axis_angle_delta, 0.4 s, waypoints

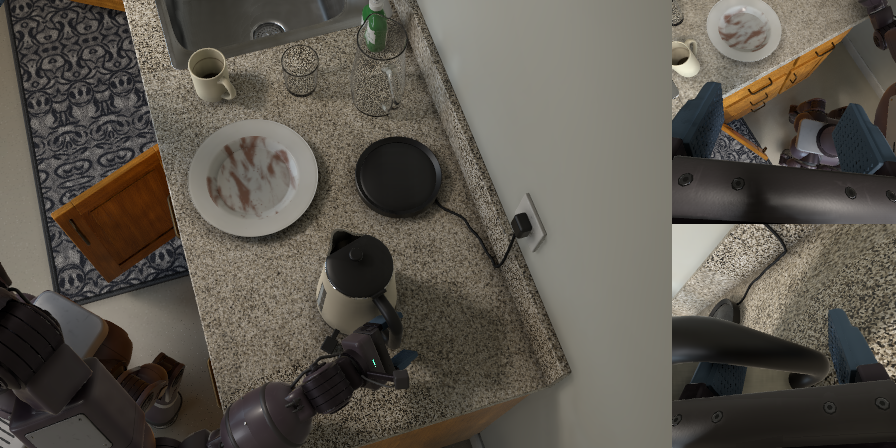R 412 -731 108, 87 -37 -33, -49 -68 -55, 69. L 451 58 467, 5 -78 -62, -100 -9 3, 94. Camera 49 -788 1480, 34 18 -92, 47 -88 1

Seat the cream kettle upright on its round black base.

right position: 0.4 -0.1 -0.2; rotation: 0.11 0.40 -0.91 0.1; gripper: 4.9
left position: 0.0 0.0 0.0
